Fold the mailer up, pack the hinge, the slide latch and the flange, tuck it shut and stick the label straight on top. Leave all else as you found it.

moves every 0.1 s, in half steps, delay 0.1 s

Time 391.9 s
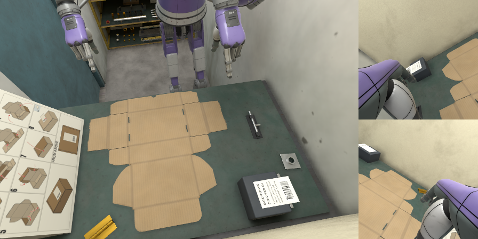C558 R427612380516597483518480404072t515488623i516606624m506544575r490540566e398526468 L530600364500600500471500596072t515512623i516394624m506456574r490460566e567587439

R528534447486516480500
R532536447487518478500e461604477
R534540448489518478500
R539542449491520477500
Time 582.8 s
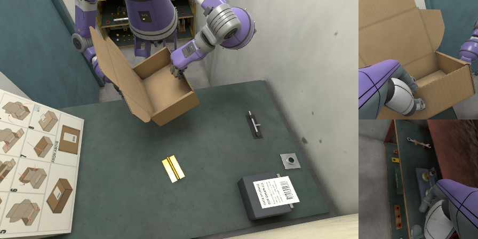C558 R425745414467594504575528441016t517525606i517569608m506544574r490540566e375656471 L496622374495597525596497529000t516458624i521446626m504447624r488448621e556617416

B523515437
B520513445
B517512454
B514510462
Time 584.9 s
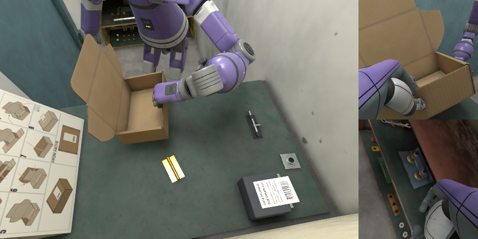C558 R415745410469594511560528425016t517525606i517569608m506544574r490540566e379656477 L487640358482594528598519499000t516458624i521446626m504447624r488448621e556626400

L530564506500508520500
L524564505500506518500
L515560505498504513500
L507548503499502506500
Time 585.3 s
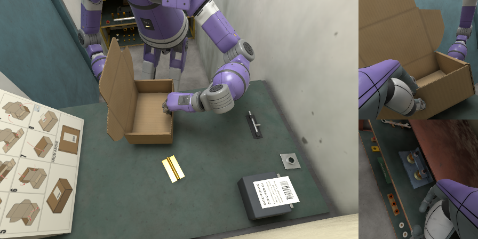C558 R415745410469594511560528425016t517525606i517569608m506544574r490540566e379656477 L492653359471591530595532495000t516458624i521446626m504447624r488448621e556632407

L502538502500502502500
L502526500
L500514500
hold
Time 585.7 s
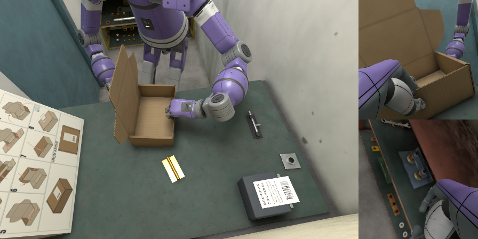C558 R415745410469594511560528425016t517525606i517569608m506544574r490540566e379656477 L493660360470591530594533494000t516458624i521446626m504447624r488448621e555634408

hold
L500500500
hold
hold
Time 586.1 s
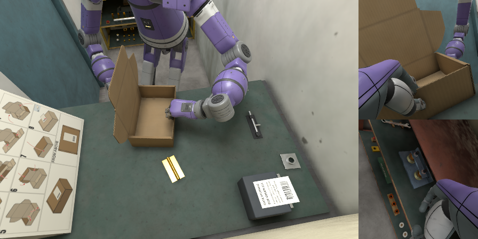C558 R415745411469594511560528425016t517525606i517569608m506544574r490540566e379656477 L493660360470591530594533494000t516458624i521446626m504447624r488448621e555633408

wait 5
Lt501473487i498524488m500507497r500503498
L500502500t500492497i499507497m500502499r500501500
L500504500t500501500i500499500m500499500r500499500
Lt500501500r500499500
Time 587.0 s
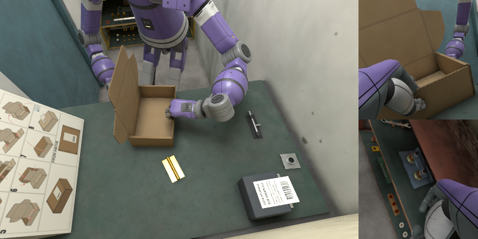C558 R415745411469594511560528425016t517525606i517569608m506544574r490540566e379656477 L493660360470591530594533494000t516459624i521445626m504446625r488447621e555633408

Lt500502500i500499500m500498500r500498500
Lt500502500i500498500m500498500r500497500
Lt500507500i500495500m500493500r500493500
Lt499513500i500489499m500488500r500490500
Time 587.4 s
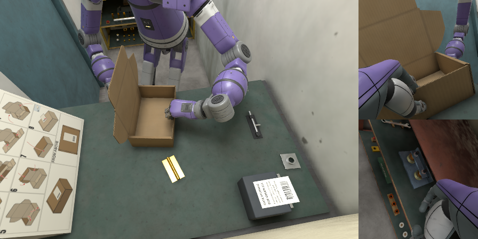C558 R415745410469594511560528425016t517525606i517569608m506544574r490540566e379656477 L493660360470591530594533494003t516462624i521443626m504444625r488444621e555634408

Lt499516500i500486499m500484500r500484501
Lt499511500m500490500r500489501
Li500495500
hold
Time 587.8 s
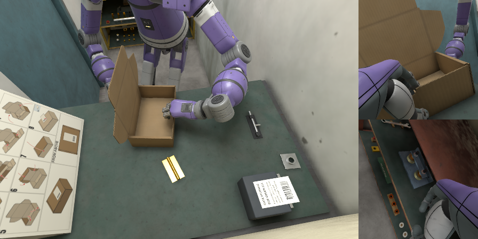C558 R415745410469594511560528425016t517525606i517569608m506544574r490540566e379656477 L493660360470591530594533494033t515477624i521429625m504429625r488429622e555634408

hold
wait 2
L500498500
hold
hold
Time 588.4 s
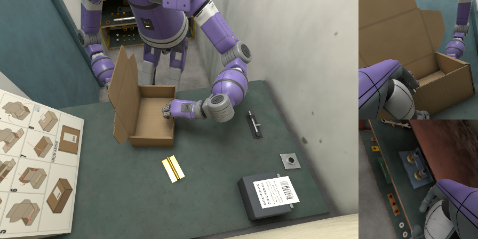C558 R415745410469594511560528425016t517525606i517569608m506544574r490540566e379656477 L493660360470591530594533494034t515478624i521429625m504429625r488429622e555634408

L500490500
L500456500
L500422498500496498500
L496416491501482496500
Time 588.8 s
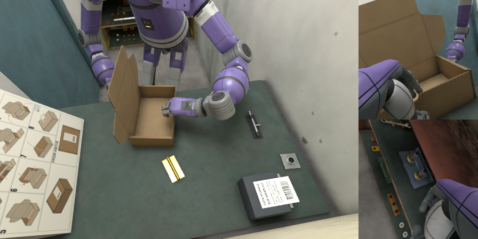C558 R415745410469594511560528425016t517525606i517569608m506544574r490540566e379656477 L493652360470591530594533494034t515478624i521429625m504429625r488429622e557631406

L490432480502466491500
L487462474504456489500
L485484468502450487500
L485496468502448487500
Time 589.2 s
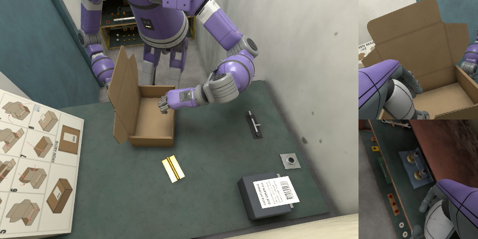C558 R415745410469594511560528425016t517525606i517569608m506544574r490540566e379656477 L490643354470593523594525522034t515478624i521429625m504429625r488429622e561627407

L485498468502446487500
L485500468503446487500
L483502469503446487500
L483502467501446485500
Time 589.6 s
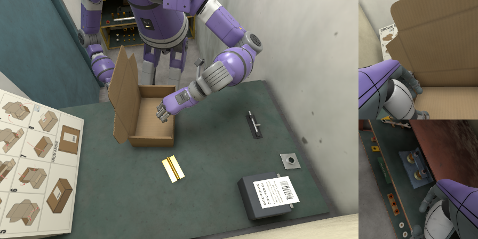C558 R415745410469594511560528425016t517525606i517569608m506544574r490540566e379656477 L487643347473595514581515556034t515478624i521429625m504429625r488429622e564624409

L483502467501446485500
L483500467503446487500
L481500467503446487500
L483502467502446487500
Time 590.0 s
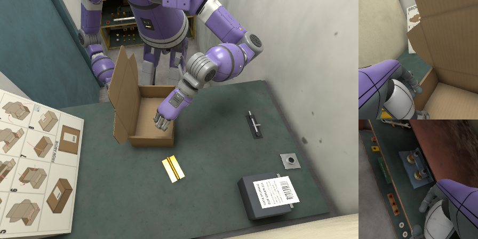C558 R415745410469594511560529425016t517525606i517569608m506544574r490540566e379656477 L484643340479597506556507583034t515478624i521429625m504429625r488429622e561623404

L483502467501446485500
L483500465503446485500
L481500467503446485500
L481500465501446485500
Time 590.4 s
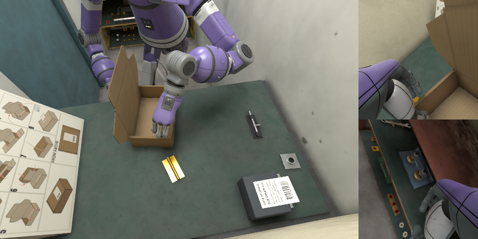C558 R415745410469594511560529425016t517525606i517569608m506544574r490540566e379656477 L481644333487599502521501598034t515478624i521429625m504429625r488429622e550627395

L483500469502452487500
L490500482502470491500
L497502495501488496500
hold
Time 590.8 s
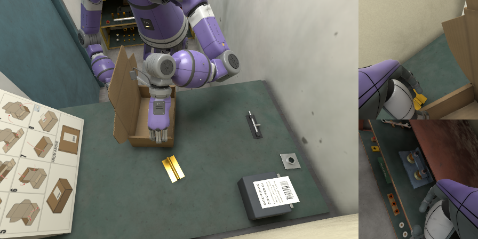C558 R415745410469594511560529425016t517525606i517569608m506544574r490540566e379656477 L479643329493600500498500600034t515478624i521429625m504429625r488429622e540629389

hold
hold
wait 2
L502500502
hold
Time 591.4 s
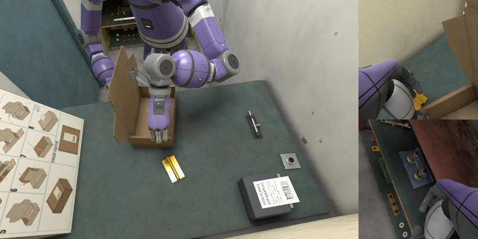C558 R415745410469594511560528425016t517525606i517569608m506544574r490540566e379656477 L479644329493600500498500600034t515478624i521429625m504429625r488429622e540629389

hold
hold
Le509486496
L498500500e525464491
Le534444487
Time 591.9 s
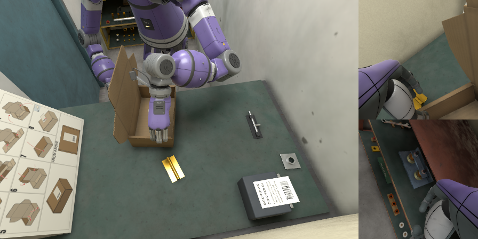C558 R415745410469594511560528425016t517525606i517569608m506544574r490540566e379656477 L479644329493600500498500600034t515478624i521429625m504429625r488429622e542626388

Le536438487
Le532438487
Le526442489
Le523444491
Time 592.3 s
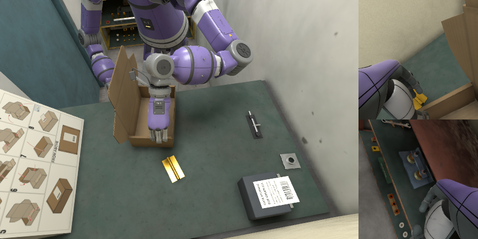C558 R415745411469594511560528425016t517525606i517569608m506544574r490540566e379656477 L479644329493600500498500600034t515478624i521429625m504429625r488429622e548614385

Le519444492
Le515446493
Le511454494
L502500500
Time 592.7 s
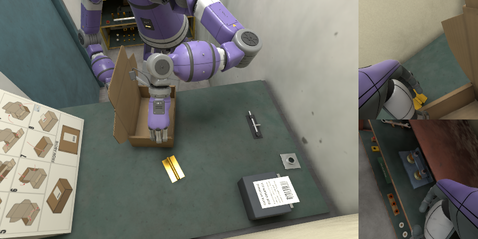C558 R415745410469594511560528425016t517525606i517569608m506544574r490540566e379656477 L479644329493600500498500600034t515478624i521429625m504429625r488429622e551603384

hold
hold
hold
L505530497500502510500
L509562494500502520500
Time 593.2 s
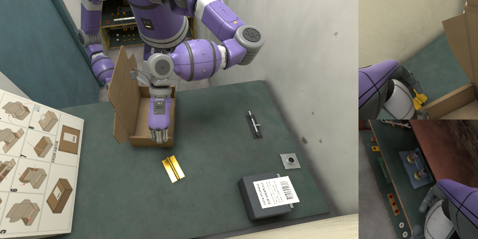C558 R415745410469594511560528425016t517525606i517569608m506544574r490540566e379656477 L479644329492600500498500600034t515478624i521429625m504429625r488429622e553603385

L509574494500502518500
L504566497t500497500i500502500m500502500r499503500e509514513
L498554500t500495500i500505500m500504500r499505500
L498544500t500495500r500505500
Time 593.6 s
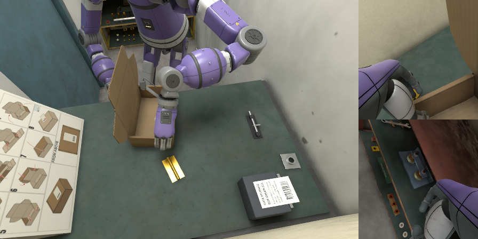C558 R415745410469594511560528425016t517525606i517569608m506544574r490540566e379656477 L480658328483599500499500600031t515476624i521430625m504430625r487430622e555606388

L500528500t500495500i500505500m500504500r500505500
Lt500496500i500505500m500504500r500505500
Lt500496500i500505500m500504500r500505500
Lt500496500i500505500m500504500r500506500
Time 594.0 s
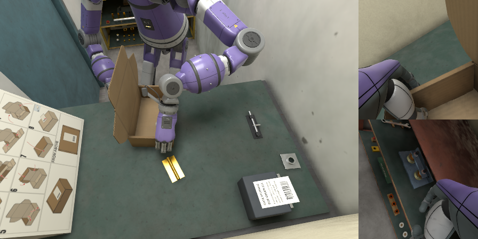C558 R415745410469594511560528425016t517525606i517569608m506544574r490540566e379656477 L480663328483598500499500600020t515471624i521436625m504435625r487437622e555607388

Lt500496500i500505500m500504500r500506500
Lt500496500i500505500m500504500r500506500
Lt500496500i500505500m500504500r500506500
Lt500498500i500505500m500504500r500500499
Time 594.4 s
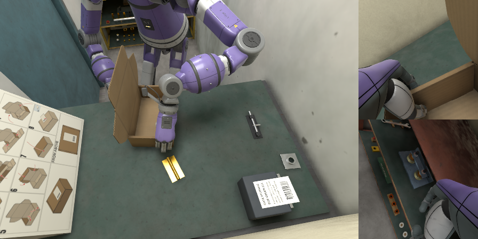C558 R415745410469594511560528425016t517525606i517569608m506544574r490540566e379656477 L480662328483598500499500600010t515467625i521442625m504440625r487443622e555607388

Lt500501500i500506500m500504500
Li500501499m500504500
L498500500500502500500i500500499m500505500
L486500501500516500500m500505500
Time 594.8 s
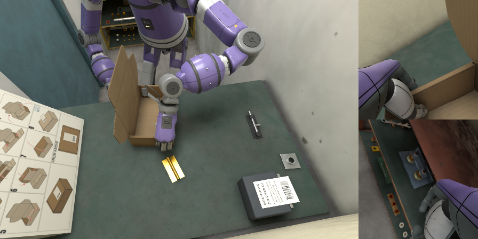C558 R415745410469594511560528425016t517525606i517569608m506544574r490540566e379656477 L480662328483598500499500600008t515468625i521445626m504444625r487443621e555607388

L473500499500530500500t500493498i500504499m500500499
L467500499500540500500t502483495i499509497m500502498r500501500
L465498499500542500500t503474491i499514495m501504497r501502499
L464498501500540500500t503474490i499516494m501506497r501503499
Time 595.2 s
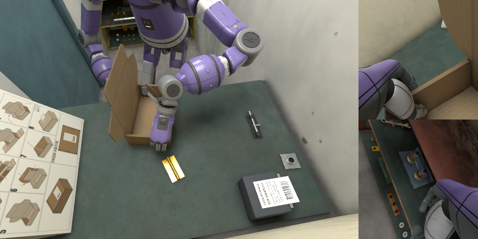C558 R415745410469594511560528425016t517525606i517569608m506544574r490540566e379656477 L475662328483599504521500598005t515466624i521445625m504446625r487443621e554607387

L462498504500540502500i499517493m501506497
L459500508500542502500t501476490i497518492m500507497r500501500
L459500510500542500500
L458500515500540500500i497516493r500501500
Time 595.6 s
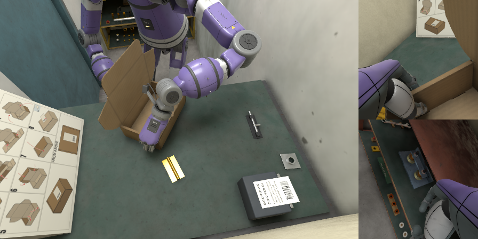C558 R415745410469594511560528425016t517525606i517569608m506544574r490540566e379656477 L467662330485598509548500588004t514465624i520446626m504445625r488445621e550607384

L457498517500540500500e478496482
L457500521500540500500e478496482
L458498523500542500500e476498484
L460500526500542500500e477502486
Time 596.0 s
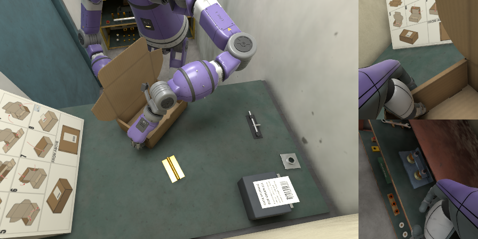C558 R415745411469594511560529425016t517525606i517569608m506544574r490540566e379656477 L458662334488599512571500571004t514464624i519445626m504446625r488445621e546607381

L463500530500542500500
L466502533500542500500
L468498533500542500500
L469500537500542500500t503476490i501518492m500506497r500501500
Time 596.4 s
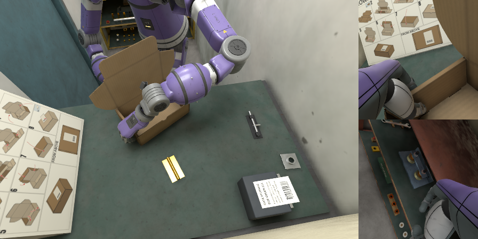C558 R415745410469594511560528425016t517525606i517569608m506544574r490540566e379656477 L451662340492599515588500547004t515464624i519445626m504446625r488446621e541608378

L471500539500542500500
L473500540500540500500
L475500540500540500500i495515493r500501500
L485500526502524500500
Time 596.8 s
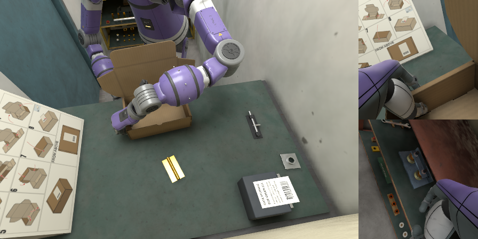C558 R415745410469594511560529425016t517525606i517569608m506544574r490540566e379656477 L445662348497599516598500519004t516466625i526448625m503446625r488445621e536610376

hold
Li496515493r500503499
hold
L500500500500500500500t501481493i497512495m501504498r500502499
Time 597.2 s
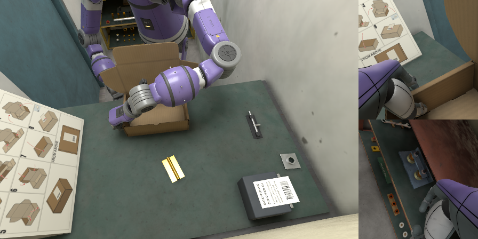C558 R415745410469594511560528425016t517525606i517569608m506544574r490540566e379656477 L444662351498599517599500512005t516466624i523446626m504446625r488446621e535610376

Lt500493498i498504498m500501499r500501500
Lt500501500i500499500m500499500r500499500
Lt500501500i500499500m500499500r500498500
Lt500501500i501498500m500498500r500497500
Lt500502500i500498500m500498500r500497500
Lt500505500i500493500m500494500r500494500
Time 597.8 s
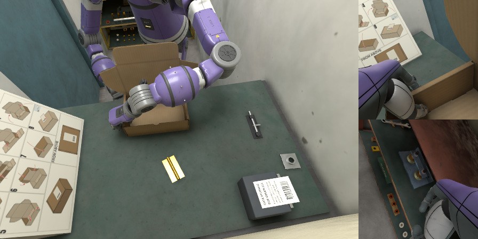C558 R415745410469594511560528425016t517525606i517569608m506544574r490540566e379656477 L444662351498598517599500512010t516468625i524444626m503443625r487443621e535610376

Lt500510499i499487499m500489500r500489500
Lt500510500i499486500m500487501r500489500
Lt499506500i498490500r500490500
Li498496500
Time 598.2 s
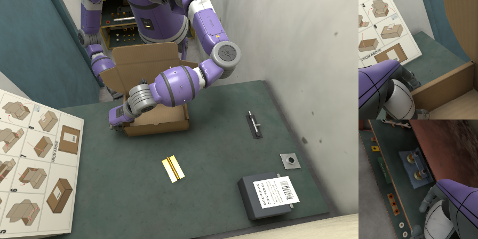C558 R415745410469594511560528425016t517525606i517569608m506544574r490540566e379656477 L444662351498598517599500512033t515478625i523430625m503431626r487431621e535610376

hold
Lt500499500
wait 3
L500498500
hold
hold
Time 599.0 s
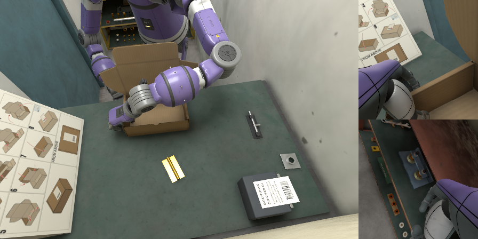C558 R415745410469594511560528425016t517525606i517569608m506544574r490540566e379656477 L444662351498598517599500512033t515478625i521429625m503429626r487428621e535610376

hold
L500492500
L500460500
L502424498e506464491
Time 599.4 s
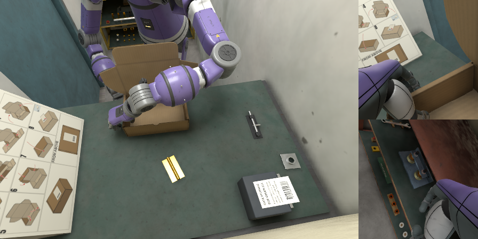C558 R415745410469594511560528425016t517525606i517569608m506544574r490540566e379656477 L444659351498598517599500512033t515478625i521429625m503429626r487428621e535609376

L505408487e504456489
L510412471e498460488
L518428447
L523452434
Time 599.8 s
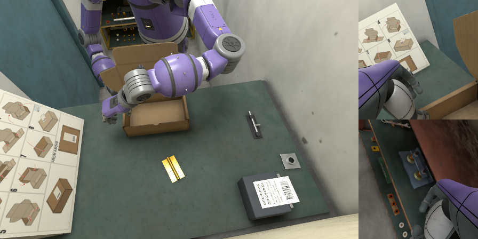C558 R415745411469594511560528425016t517525606i517569608m506544574r490540566e379656477 L446641345498599517599500512033t515478625i521429625m503429626r487428621e535601374

L517472452
hold
L500500498
hold
